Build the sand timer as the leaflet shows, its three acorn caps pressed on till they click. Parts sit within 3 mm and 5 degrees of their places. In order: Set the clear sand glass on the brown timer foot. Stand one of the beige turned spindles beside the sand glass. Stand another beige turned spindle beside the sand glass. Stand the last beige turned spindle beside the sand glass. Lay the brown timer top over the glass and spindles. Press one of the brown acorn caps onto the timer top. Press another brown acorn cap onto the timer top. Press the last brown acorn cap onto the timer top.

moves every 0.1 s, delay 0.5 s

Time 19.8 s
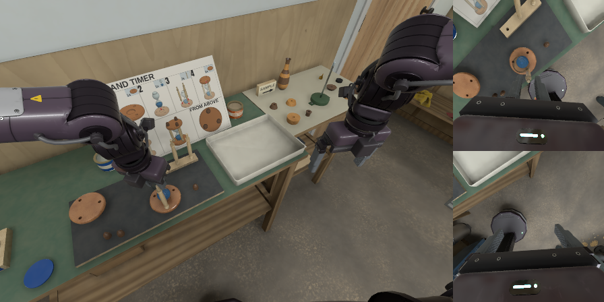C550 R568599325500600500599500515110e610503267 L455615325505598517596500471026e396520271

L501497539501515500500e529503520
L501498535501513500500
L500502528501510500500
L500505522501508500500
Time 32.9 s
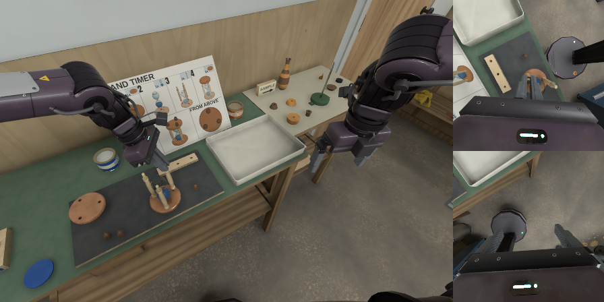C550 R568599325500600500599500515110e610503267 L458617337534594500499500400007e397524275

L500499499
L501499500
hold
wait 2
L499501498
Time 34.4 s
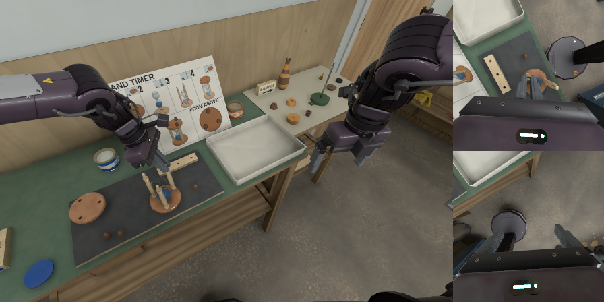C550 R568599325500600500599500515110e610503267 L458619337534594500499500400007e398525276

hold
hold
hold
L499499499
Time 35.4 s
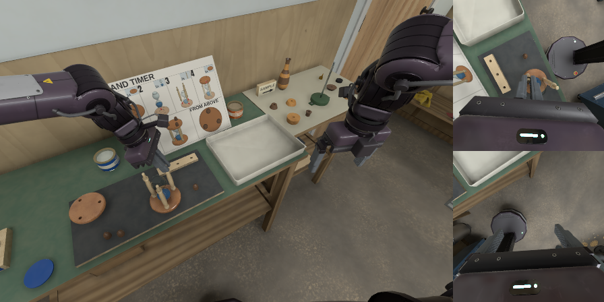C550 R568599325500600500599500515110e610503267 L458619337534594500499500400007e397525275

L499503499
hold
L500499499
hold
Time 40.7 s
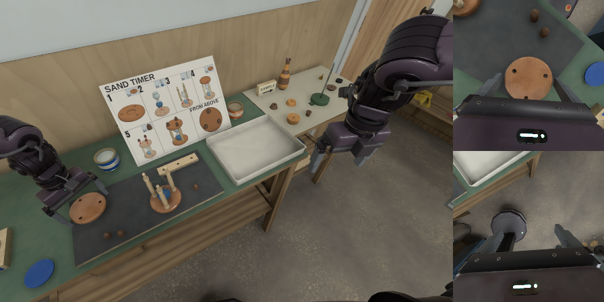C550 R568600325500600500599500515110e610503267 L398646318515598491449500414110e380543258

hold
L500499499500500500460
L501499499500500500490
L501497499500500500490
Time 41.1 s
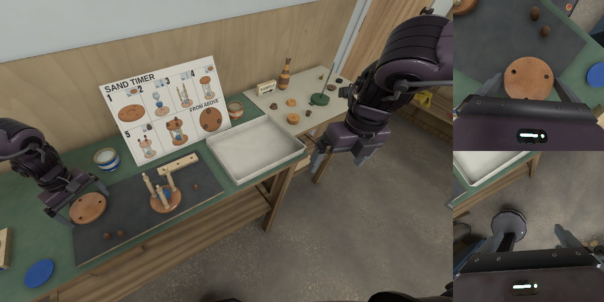C550 R568600325500600500599500515110e610503267 L398646318515598491449500414110e380543258

L503487499500499500490
L508476501500498500500
L521470503500495500500
L532469505500492500500
L537469507500491500500
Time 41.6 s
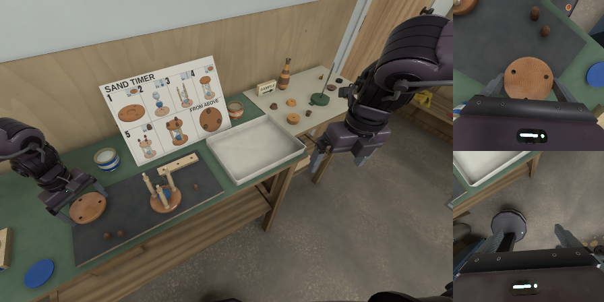C550 R568600325500600500599500515110e610503267 L398646318515598491449500414099e380542258

L539468507500490500500
L539468507500490500500
L538469507500491500500e512481513
L540472507500491500500e515480516
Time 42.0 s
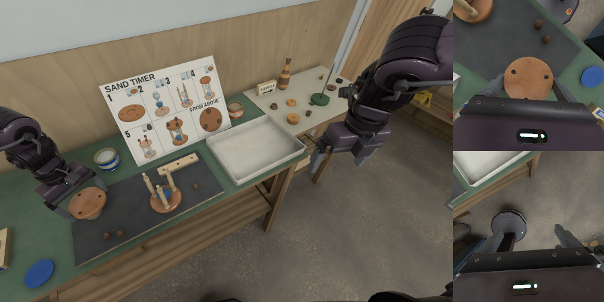C550 R568600325500600500599500515110e610503267 L406634320516598493456500410099e380539257

L542476507500490500500e517483518
L545485508500490499500e519486520
L546492509500491499500e520492522
L540497507500492500500e519499522
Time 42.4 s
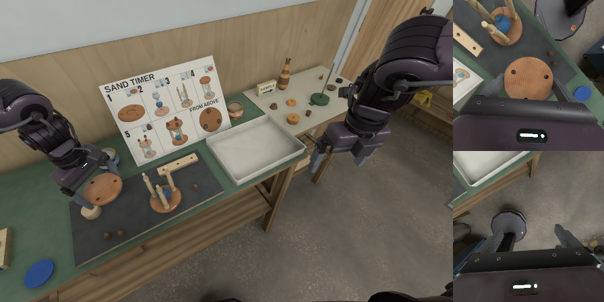C550 R568599325500600500599500515110e610503267 L423620324516599495470500405099e383533261

L532501505500493500500e516501518
L520505503500496499500
L510508501500498499500
L503506500
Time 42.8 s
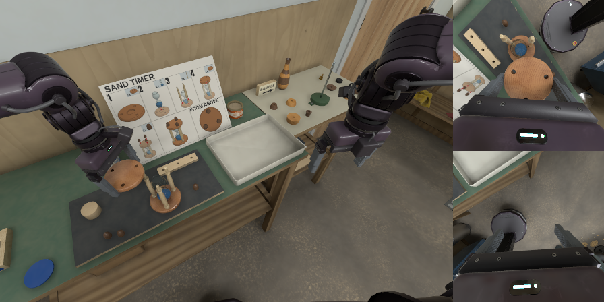C550 R568599325500600500599500515110e610503267 L440613327517599497483500402099e390527269

L500502499
hold
hold
hold
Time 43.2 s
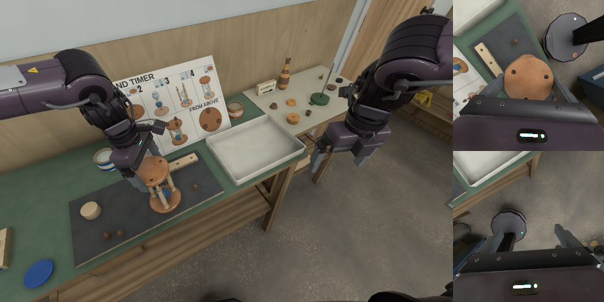C550 R568599325500600500599500515110e610503267 L452615330517598498491499400099e395528274

hold
hold
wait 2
L499500498
hold
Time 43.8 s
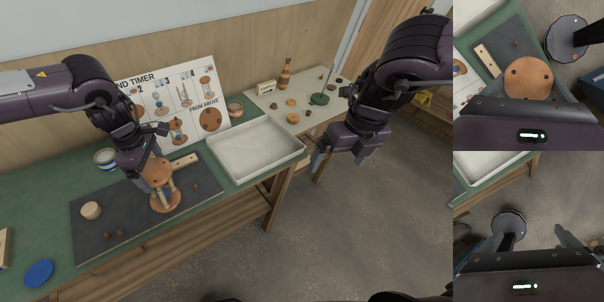C550 R568599325500600500599500515110e610503267 L453616330517598498492500400099e395529275

hold
L499499499
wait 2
L500501498
L500503498
L500504498
L500504499
L500504499
L500504499
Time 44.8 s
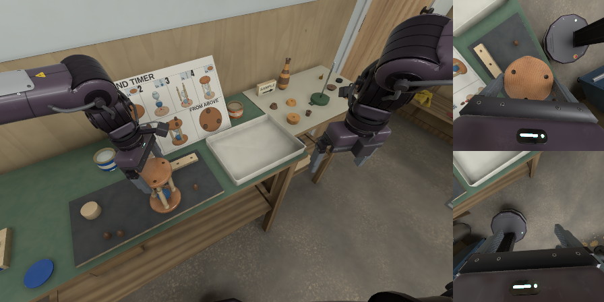C550 R568599325500600500599500515110e610503267 L453616330517598498492500400099e395529275

L500504499
L499504499
L499504498
L499504498
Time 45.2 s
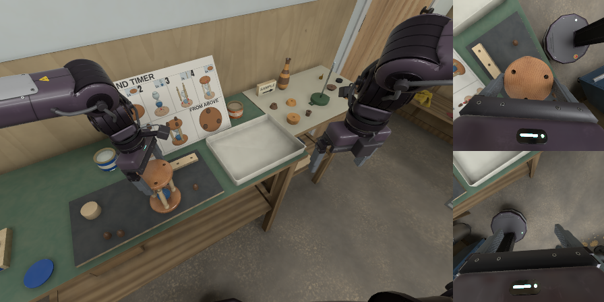C550 R568599325500600500599500515110e610503267 L453619330517598498492500400099e395530275

L499504499
L500504499
L500504499
L500504499
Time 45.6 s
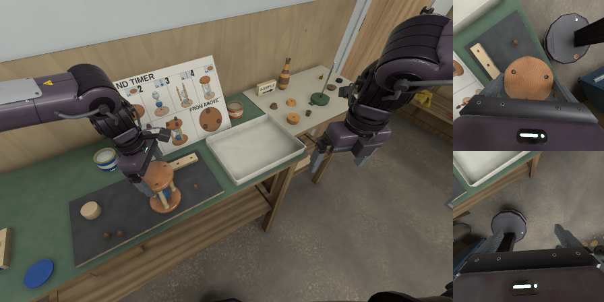C550 R568599325500600500599500515110e610503267 L453621330517598498492500400099e395531275

hold
hold
L499501498500500500512
hold
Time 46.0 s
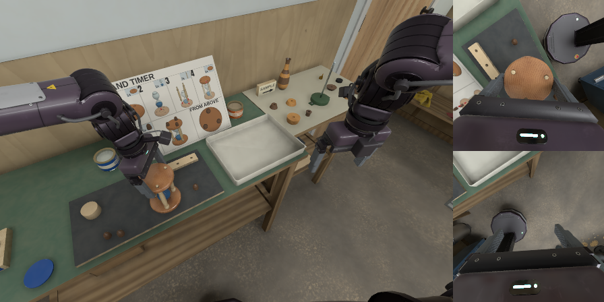C550 R568599325500600500599500515110e610503267 L453623330517598498492500400099e395532276

hold
hold
hold
hold
L500497499
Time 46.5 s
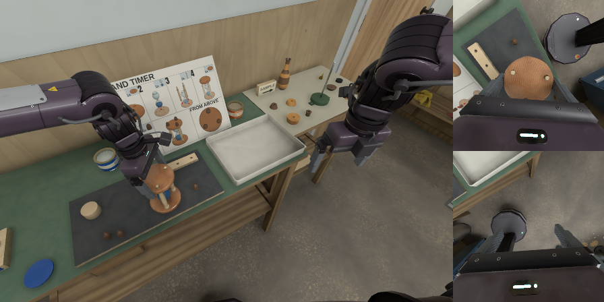C550 R568599325500600500599500515110e610503267 L453623330518598498492500400099e395532276

L500487499
L497476497500501500460
L486473490501504501460
L474477483501507503460e487486481
L466491476501509504500e483491477
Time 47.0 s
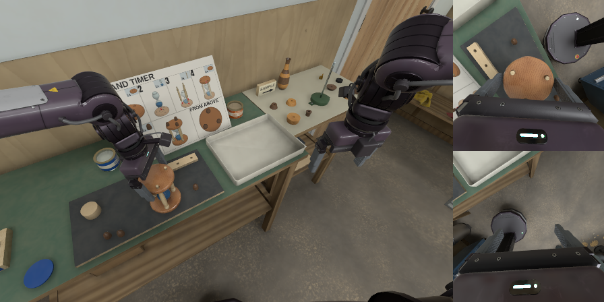C550 R568599325500600500599500515110e610503267 L453624330517598498492500400110e395532276

L462505472501510504500e481501476
L464516471501511504500e481506476
L467522471501512505500
L470526472501512505460
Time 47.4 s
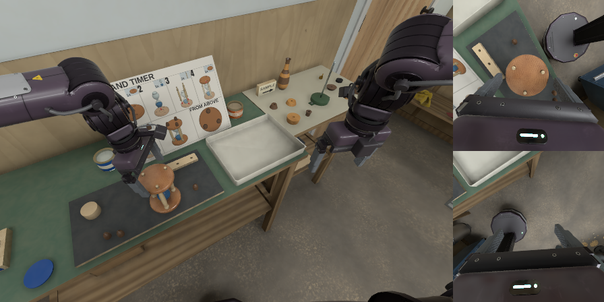C550 R568599325500600500599500515110e610503267 L447613326515599499486501401110e391527270

L471528473502512505460
L473529474502511504472
L476530477501509504500
L482526483501507503500
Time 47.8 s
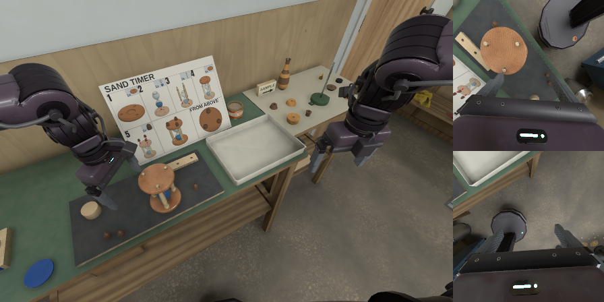C550 R568599325500600500599500515110e610503267 L433618316510600498471501404090e383529259

L488521489501505502500
L493517494500503502500
L497515497500501501500e499509502
L500509499e499509501
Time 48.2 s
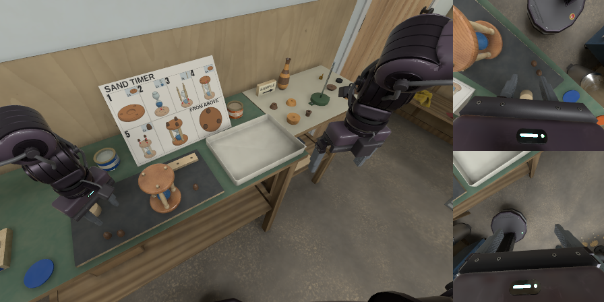C550 R568599325500600500599500515110e610503268 L419632303502600500454501411041e377535249

Le499506500
hold
hold
hold
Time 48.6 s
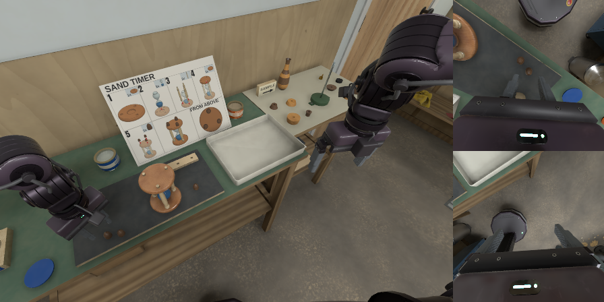C550 R568599325500600500599500515110e610503267 L416641300500600500449500414041e375540247

hold
hold
hold
hold
